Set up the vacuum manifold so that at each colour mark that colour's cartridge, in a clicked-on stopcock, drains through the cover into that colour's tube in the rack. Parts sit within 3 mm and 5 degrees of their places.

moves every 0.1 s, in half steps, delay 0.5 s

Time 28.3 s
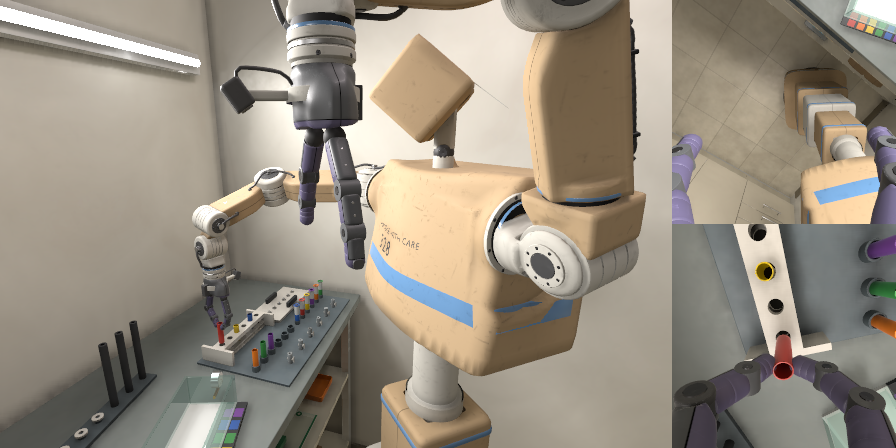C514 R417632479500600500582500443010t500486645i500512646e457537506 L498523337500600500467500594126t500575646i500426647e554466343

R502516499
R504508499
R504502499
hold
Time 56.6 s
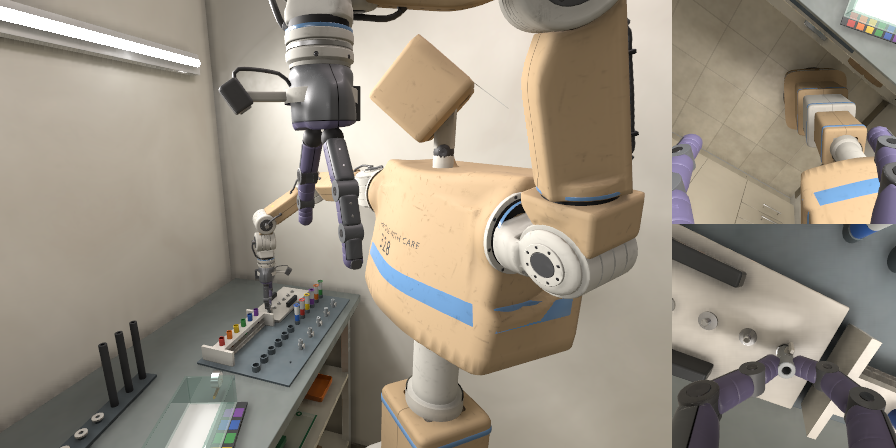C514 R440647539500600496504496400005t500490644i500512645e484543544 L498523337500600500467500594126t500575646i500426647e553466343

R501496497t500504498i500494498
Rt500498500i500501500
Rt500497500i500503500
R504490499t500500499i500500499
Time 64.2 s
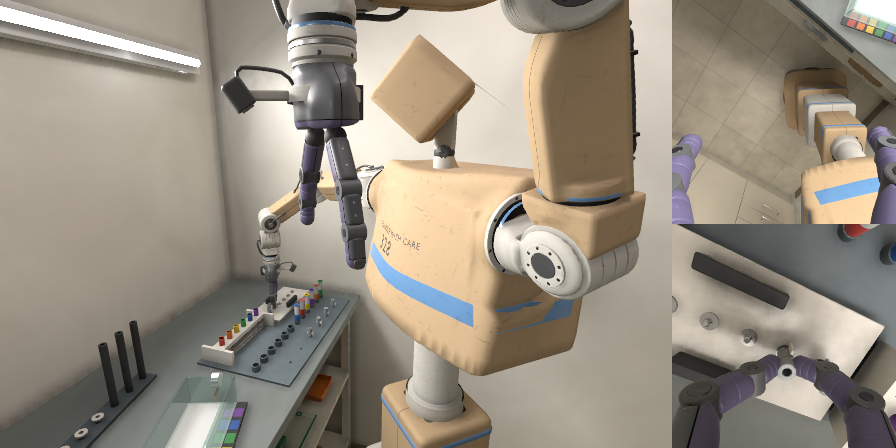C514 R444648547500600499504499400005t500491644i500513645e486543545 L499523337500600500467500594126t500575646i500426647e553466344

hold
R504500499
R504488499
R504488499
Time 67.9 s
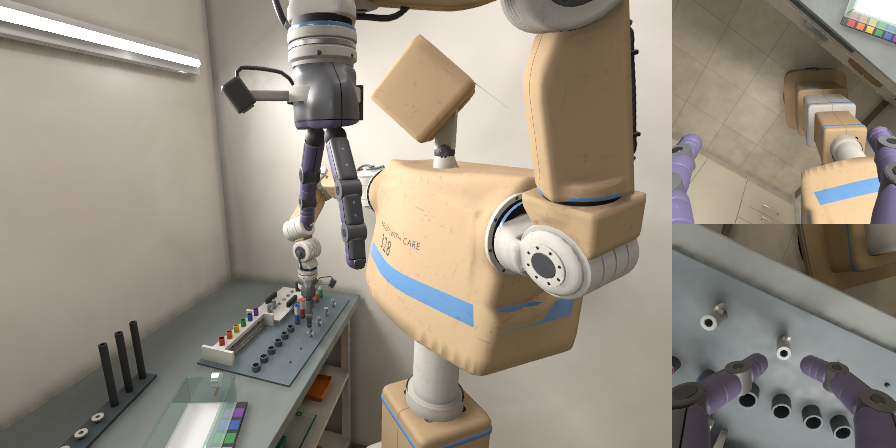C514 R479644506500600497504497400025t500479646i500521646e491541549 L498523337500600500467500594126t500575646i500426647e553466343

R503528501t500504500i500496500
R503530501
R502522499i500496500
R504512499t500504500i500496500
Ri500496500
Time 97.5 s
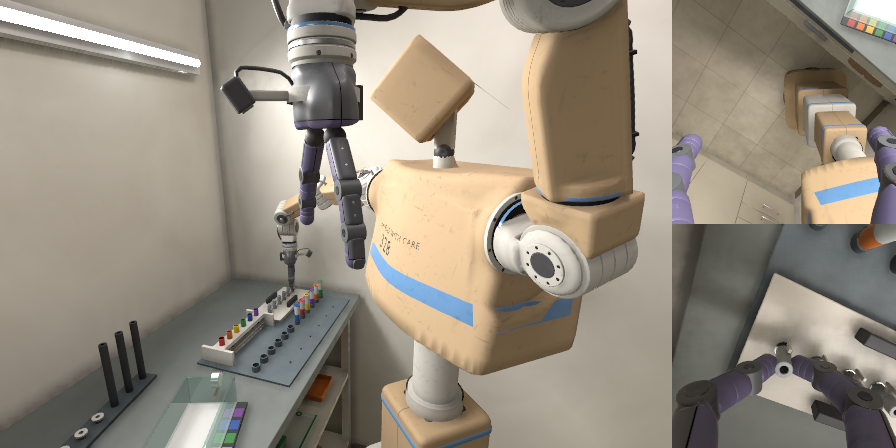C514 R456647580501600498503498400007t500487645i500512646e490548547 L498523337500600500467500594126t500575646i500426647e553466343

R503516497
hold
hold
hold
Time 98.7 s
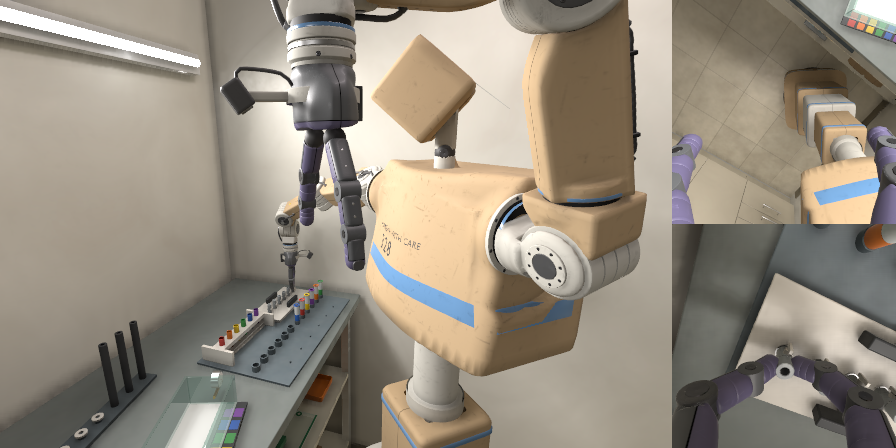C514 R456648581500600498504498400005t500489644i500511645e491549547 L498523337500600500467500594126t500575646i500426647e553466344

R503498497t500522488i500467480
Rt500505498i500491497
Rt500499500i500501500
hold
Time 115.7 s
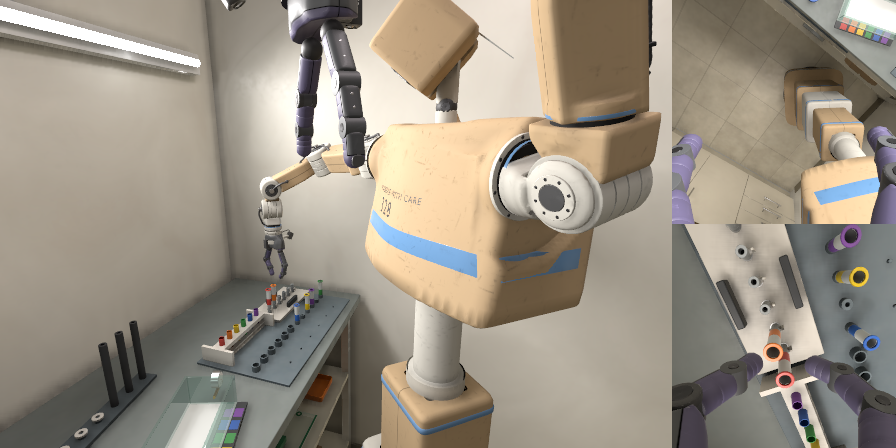C514 R449619547501600498574498433033t500475646i500524646e492521550 L498503337500600500467500594126t500575646i500426647e554446343

R533568498
R516556498
R506536498
R504518499
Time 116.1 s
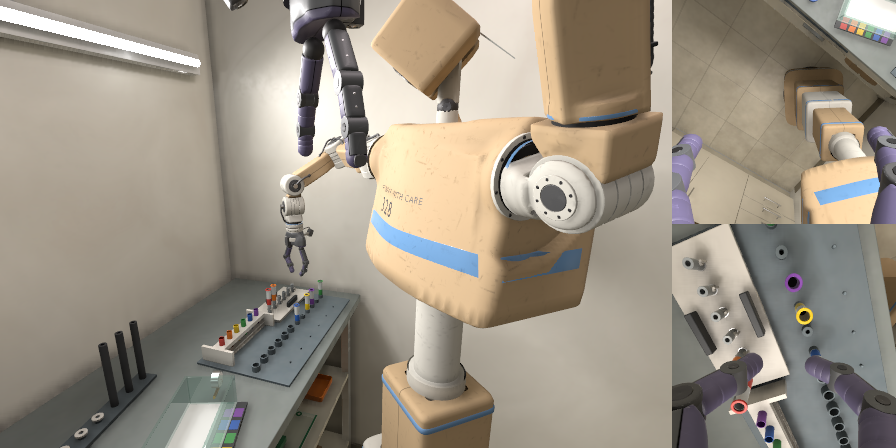C514 R469621546501600499574499433033t500475646i500524646e508515556 L499503337500600500467500594126t500575646i500426647e553446343

hold
R504496499
hold
R504498499
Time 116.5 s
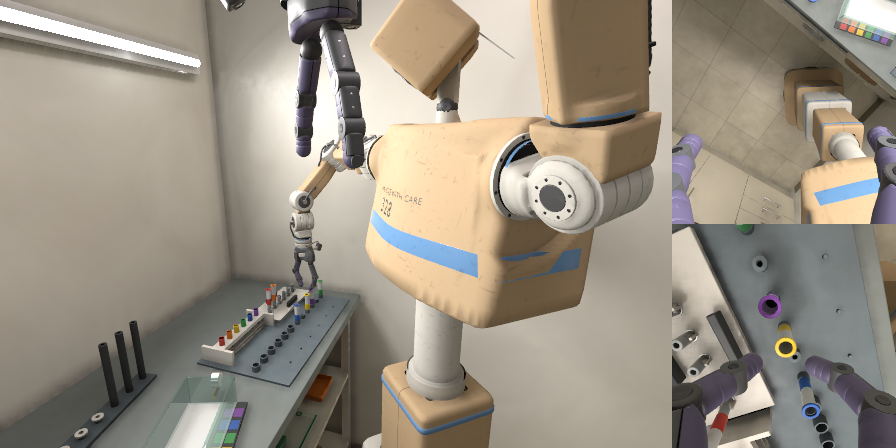C514 R473634546501600499574498433033t500475646i500524646e504518555 L498503337500600500467500594126t500575646i500426647e553446343

R504506499
R504516499
R503526497
R504530499t500505500i500496500
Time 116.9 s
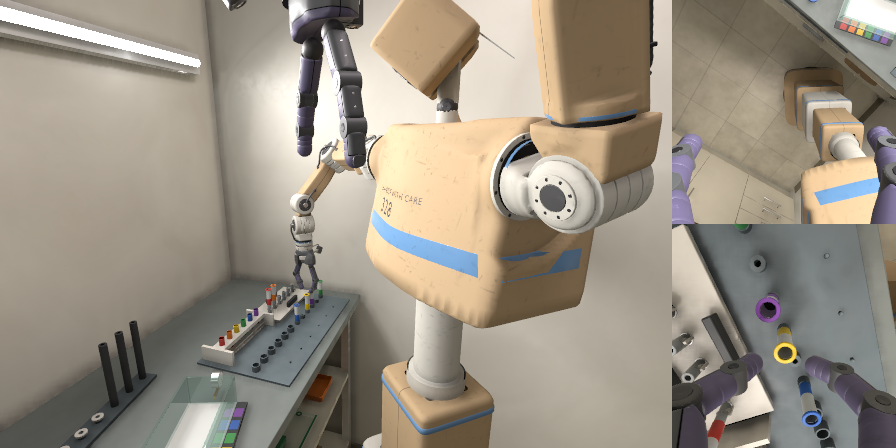C514 R473635546501600499574498433033t500475646i500524646e503518555 L498503337500600500467500594126t500575646i500426647e553446343

R504524499
R502516499t500505500i500496500
R502506499t500505500i500496500
R504500499t500505500i500496500
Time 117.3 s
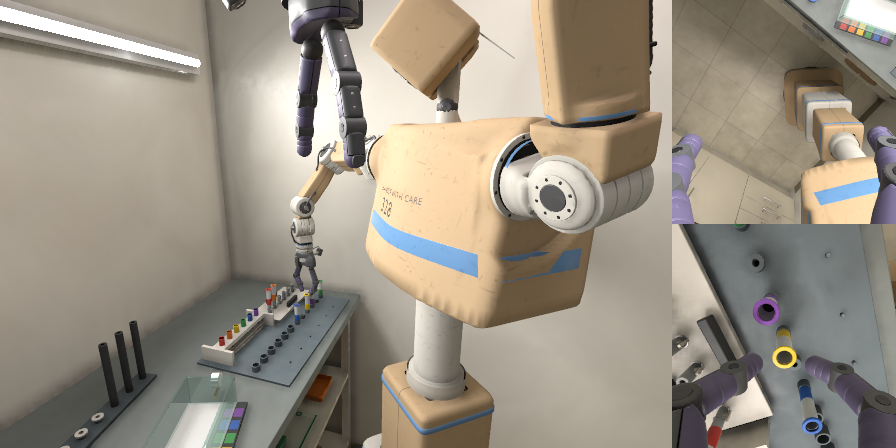C514 R474638546501600499574498433033t500475646i500524646e501520554 L498503337500600500467500594126t500575646i500426647e553446343

Rt500505500i500496500
Rt500505500i500496500
Rt500505500i500496500
R501494497t500505500i500496500
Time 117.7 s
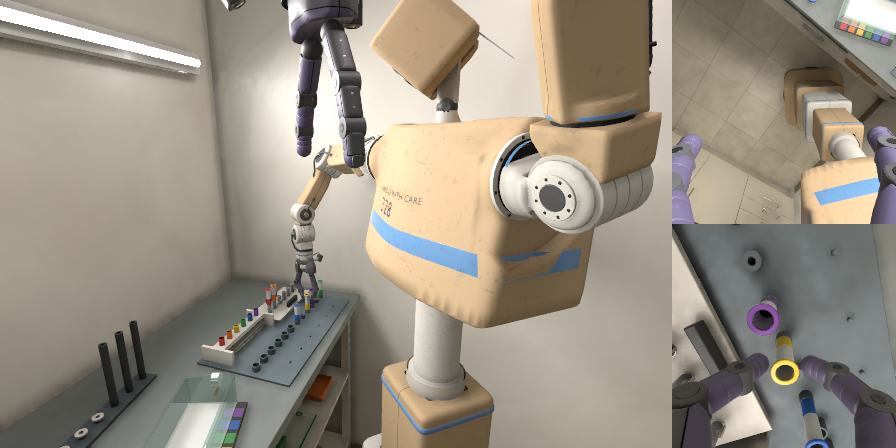C514 R474643546501600499574498433022t500481646i500520646e499523553 L498503337500600500467500594126t500575646i500426647e553446343

R501482497t500504498i500492497
R500466500t500510495i500483493
R489446504t500515492i500476488
R472434511
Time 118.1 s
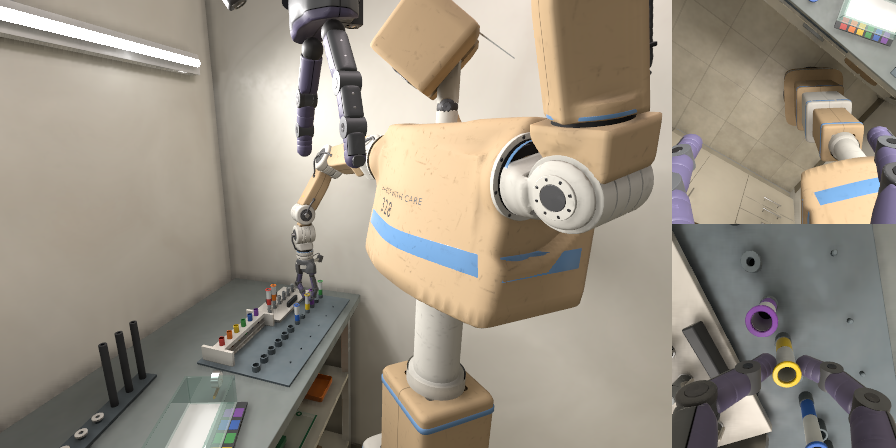C514 R474643546501600499574498433013t500487646i500516647e499523553 L498503337500600500467500594126t500575646i500426647e553446343

R445448519t500515493
R423468528i500477490
R413486530
R419494530
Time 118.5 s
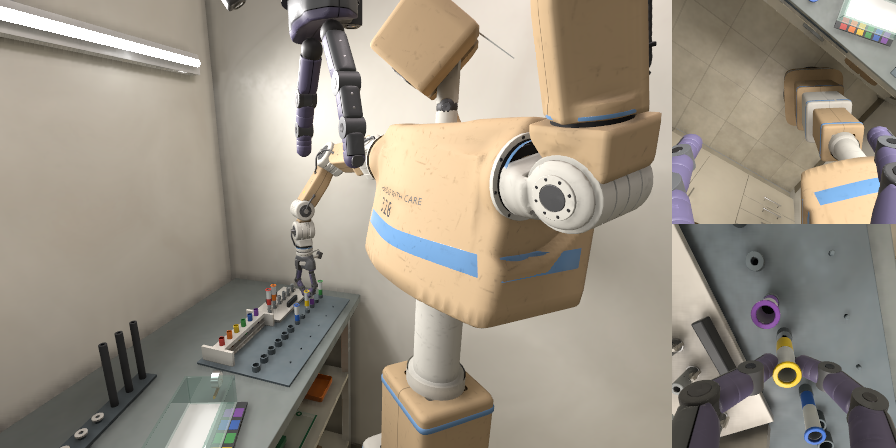C514 R472636546501600499574499433010t500489645i500515646e502520554 L498503337500600500467500594126t500575646i500426647e553446343

R440496522
R460496514e458512476 L507498497
R483496507
hold
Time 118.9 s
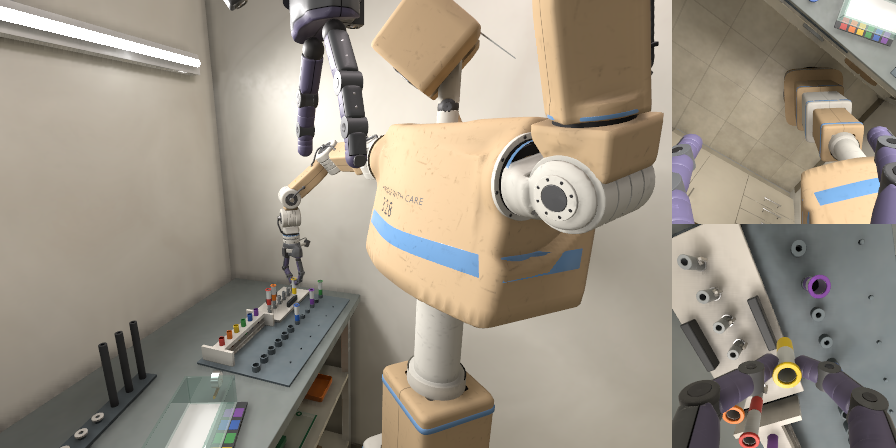C514 R457629552501600498574498433009t500489645i500514646e497521552 L498503337500600500467500594126t500575646i500426647e553446343

hold
hold
hold
hold
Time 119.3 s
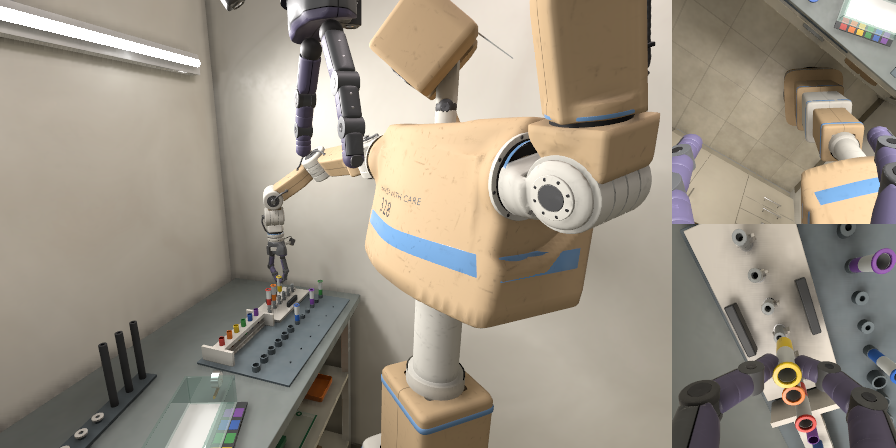C514 R447629555501600498574498433009t500489645i500514646e489524548 L498503337500600500467500594126t500575646i500426647e554446343

R502500499
R501504502497500499500
R503506501
R504506499497500499500
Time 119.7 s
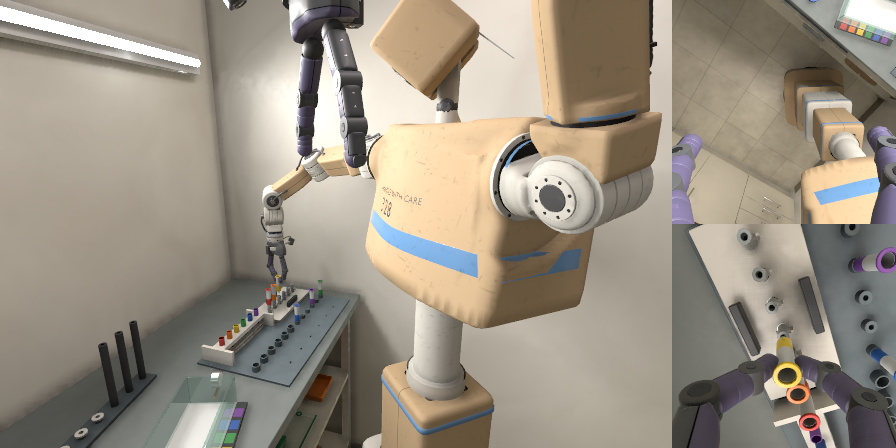C514 R447629555501600498574498433009t500489645i500514646e489524547 L498503337500600500467500594126t500575646i500426647e554446343

R504508499
R504512499
R504512499
R503510497
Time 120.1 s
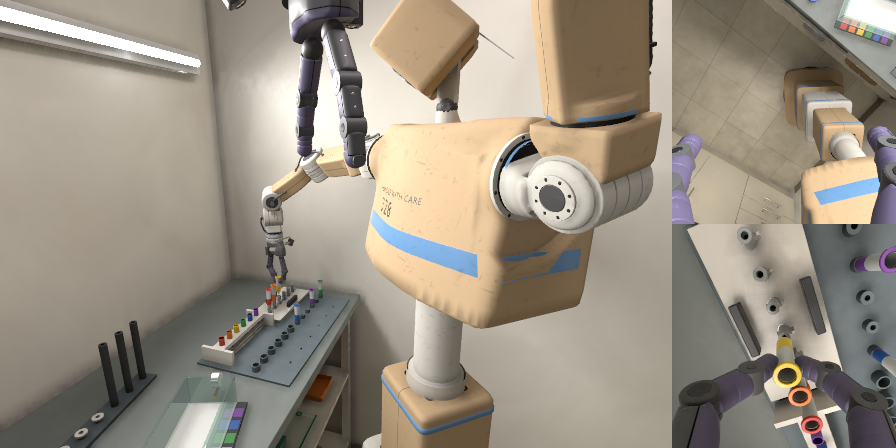C514 R446630556502600497574497433009t500489645i500514646e487525546 L498503337500600500467500594126t500575646i500426647e553446343

hold
R502498499
hold
hold
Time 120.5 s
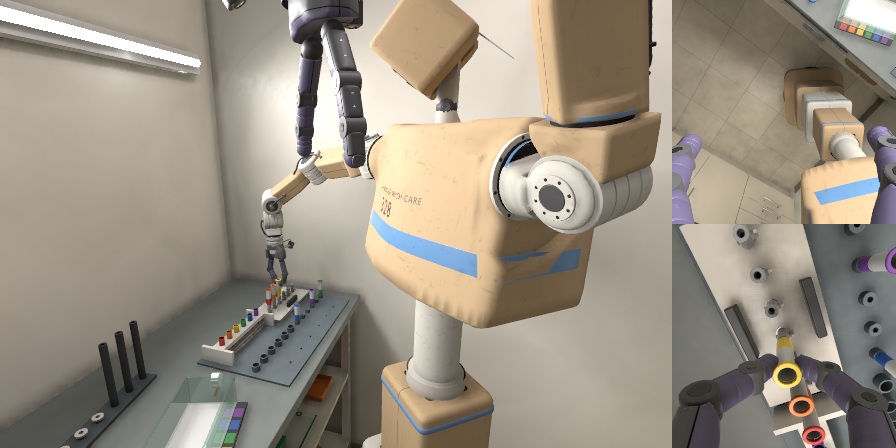C514 R447633556502600496574496433009t500489645i500514646e486527545 L498503337500600500467500594126t500575646i500426647e553446343

R504496499t500511495i500482493
R504494499t500504499i500494498
Rt500499500i500501500
R504492499t500497500i500503500
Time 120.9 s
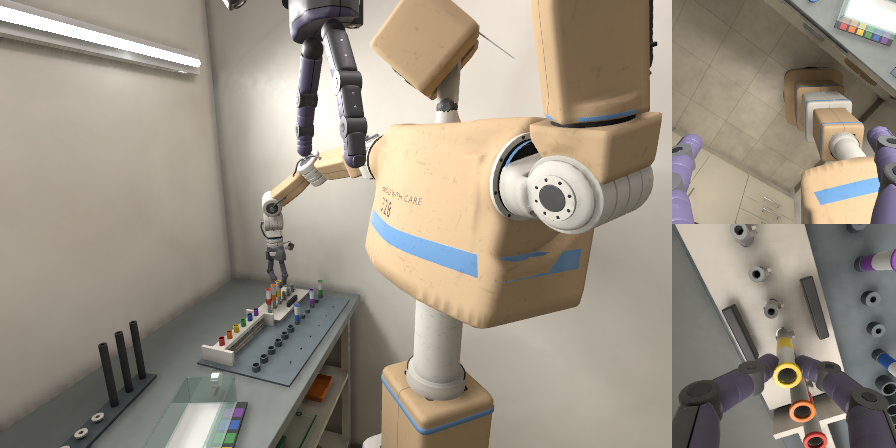C514 R447634556502600496574496433009t500489645i500514646e486528544 L498503337500600500467500594126t500575646i500426647e553446343

R504478499t500495500i500504500
R504460500t500487500i500510500
R514438503t500489500i500508500
R530426510t500494500i500504500
R557436525501500502500i500501500
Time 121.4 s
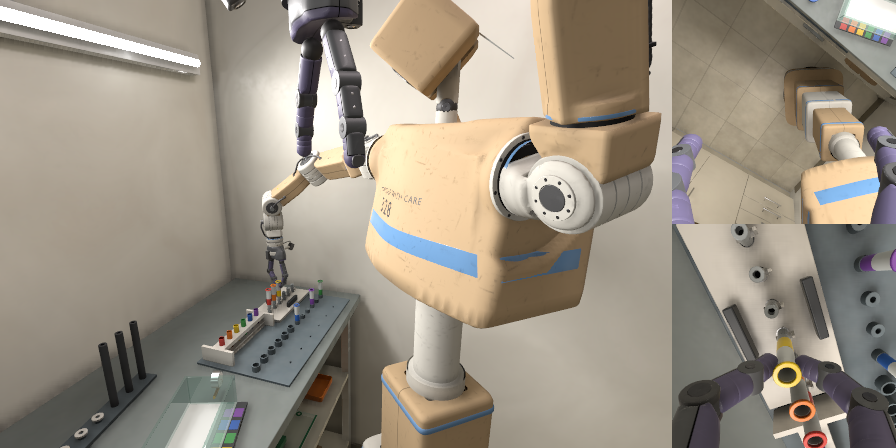C514 R447634556502600496574496433013t500487646i500516646e486527545 L498503337500600500467500594126t500575646i500426647e553446343

R582458539
R596480546502500499500
R598494547
R598506545502500499500e566488515
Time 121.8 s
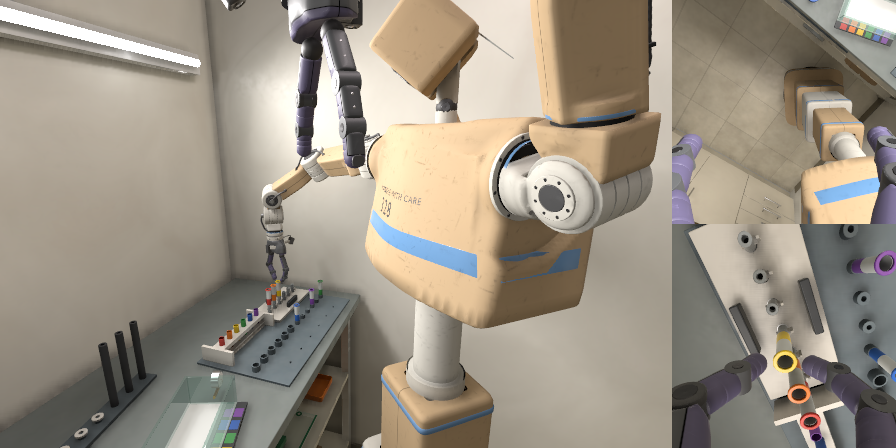C514 R448626556502600497574496433031t500476646i500524646e490523548 L498503337500600500467500594126t500575646i500426647e554446343

R592522543
R573548533
R547568522
R525564509503502501500
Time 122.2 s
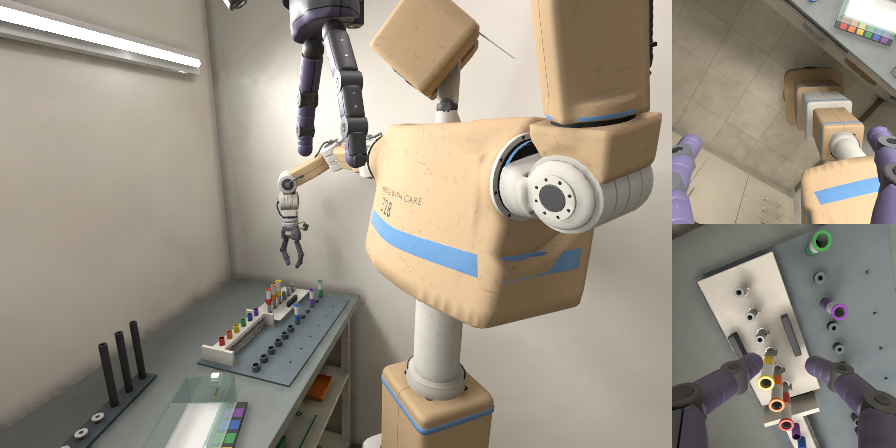C514 R463617564501600498574498433033t500475646i500525646e506517556 L499502337500600500467500594126t500575646i500426647e554446343

R510546503
R504520500501500502500
R504504499
hold
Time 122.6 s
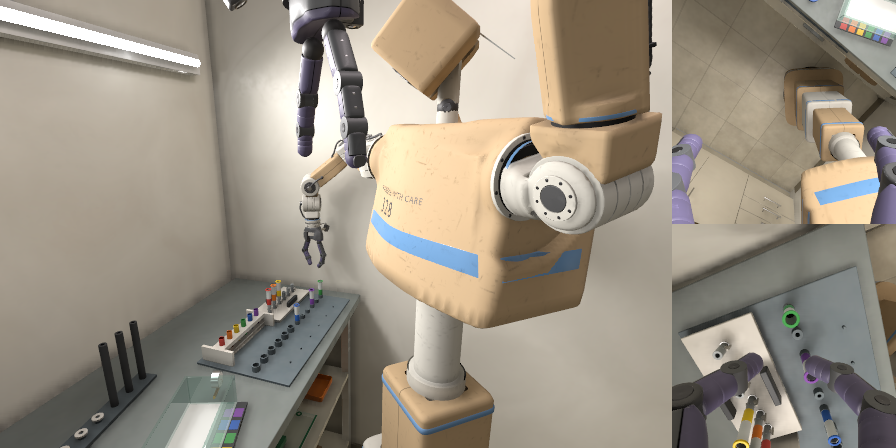C514 R482625574501600498574498433033t500475646i500525646e515516558 L499503337500600500467500594126t500575646i500426647e553446344

R504496499
R502498499
R504506499
R505516496
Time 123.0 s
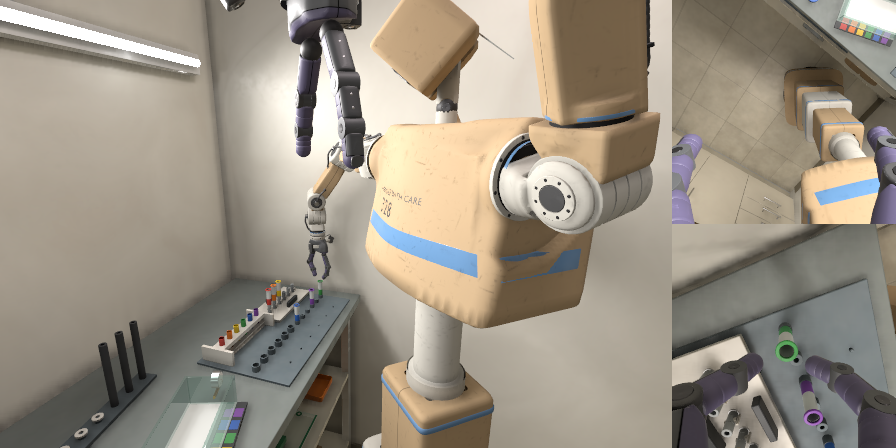C514 R484635576501600499574499432033t500475646i500525646e511518557 L498503337500600500467500594126t500575646i500426647e553446343

R505524496
R503528497t500505500i500495500
R504526499
R504516499500500500500t500505500i500495500
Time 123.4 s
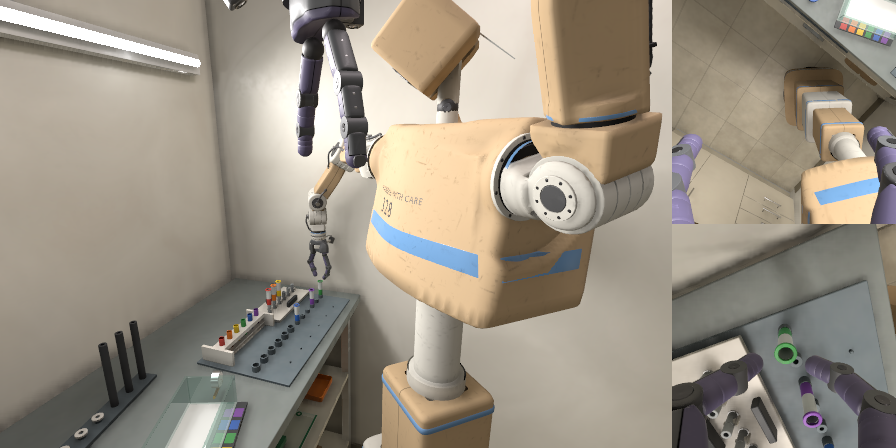C514 R484635576501600499574499432033t500475646i500525646e511518557 L499503337500600500467500594126t500575646i500426647e553446344

R503506497t500505500i500495500
Rt500505500i500495500
Rt500505500i500495500
Rt500505500i500495500
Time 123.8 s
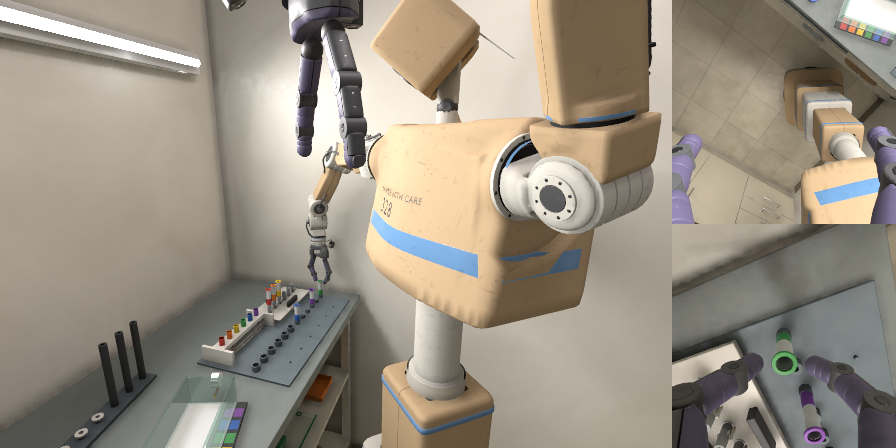C514 R484641575501600499574499432028t500478646i500523647e504522555 L498503337500600500467500594126t500575646i500426647e553446343

R502496499t500505500i500495500
R502494499t500503499i500495498
R502482499t500508496i500486494
R501468497t500514493i500478489e521480509
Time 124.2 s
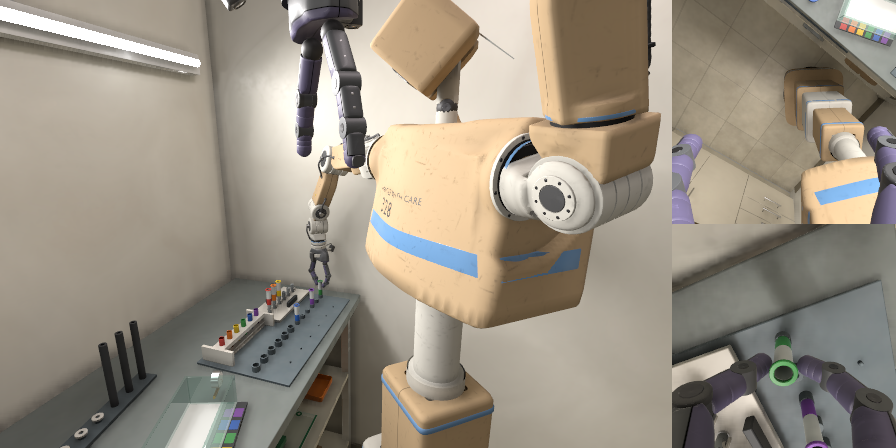C514 R485643575501600499574498432016t500484646i500517647e502523554 L498503337500600500467500594126t500575646i500426647e553446343

R493448494t500516492i500477489e525470509 Le502498499
R477434490i500477489
R450446483
R425466474
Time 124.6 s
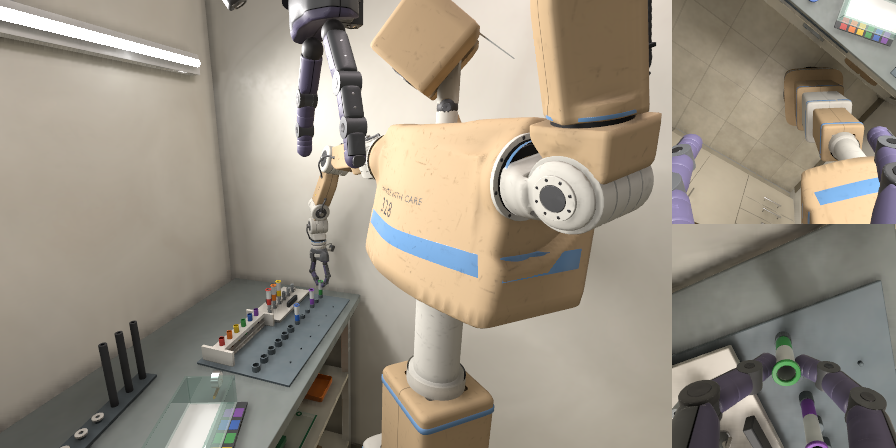C514 R485643575501600499574499432012t500487647i500515647e503522554 L498503337500600500467500594126t500575646i500426647e553446344

R414482472
R409492471
R413496470
R427498473
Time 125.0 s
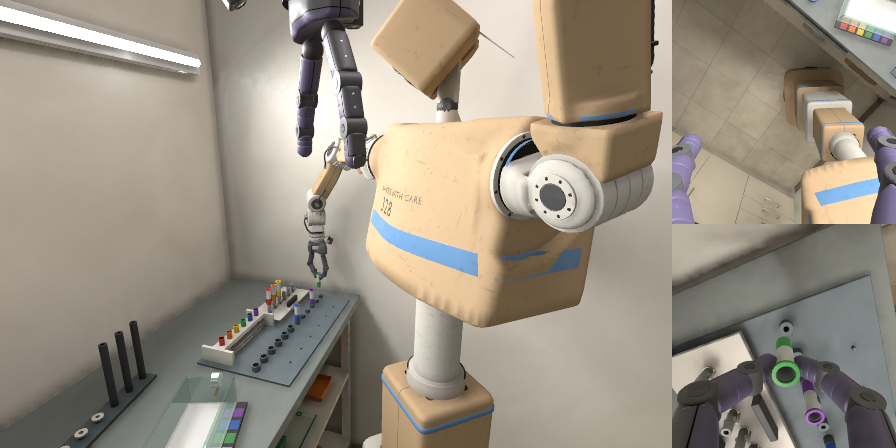C514 R482633574501600499574499432009t500488645i500514646e509516557 L499503337500600500467500594126t500575646i500426647e554446343

R444496477
R464496484
R483496494
hold
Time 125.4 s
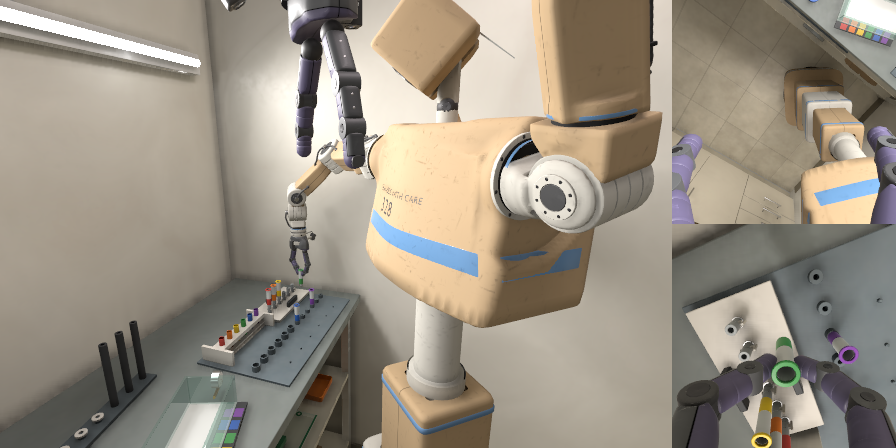C514 R464629569501600499574498432009t500488645i500514646e500520554 L498503337500600500467500594126t500575646i500426647e553446343

hold
hold
R503502497499500498500
R503506497
